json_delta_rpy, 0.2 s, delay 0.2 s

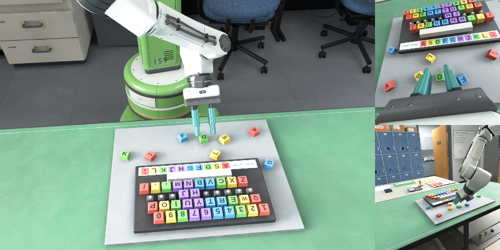R 697 -17 54, 67 -7 -74, -10 -99 0, 33. Base. Camera 1290 -223 722, -67 18 -72, 26 97 0

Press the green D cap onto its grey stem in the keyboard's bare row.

{"arm": {"position": {"x": -0.3, "y": 0.0, "z": -0.1}}}
